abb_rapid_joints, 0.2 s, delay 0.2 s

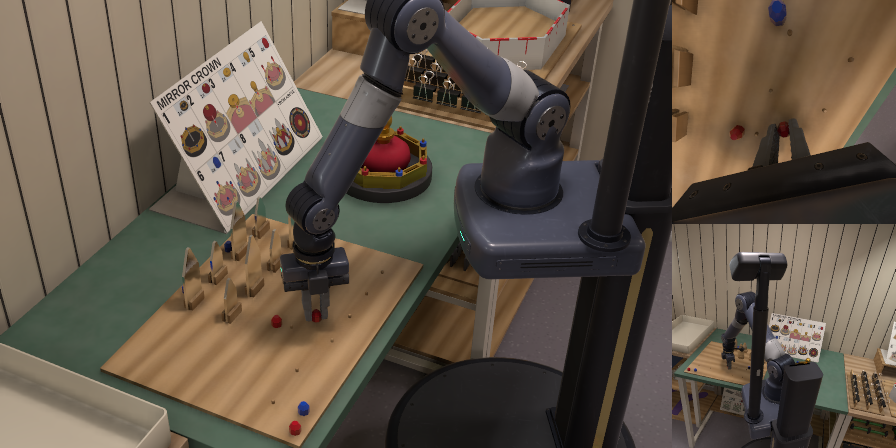R joints -28 54 92 0 35 110, 448 209 35, -1 -1 -100, -99 -15 1, 17. Torso joints 578. Base. Camera 455 1448 1119, -3 -81 -59, -100 4 -1
MoveAbsJ [-28.4,53.8,91.7,-0.4,35.1,110.3], vmax, fine, tool0;
g_MoveTo 16.8;
Set_torso [578.3];
Set_base [0.0,0.0,0.0];

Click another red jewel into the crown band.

MoveAbsJ [-22.4,43.5,101.2,-0.7,35.7,95.8], vmax, fine, tool0;
g_MoveTo 0.0;
Set_base [-0.1,0.0,0.0];
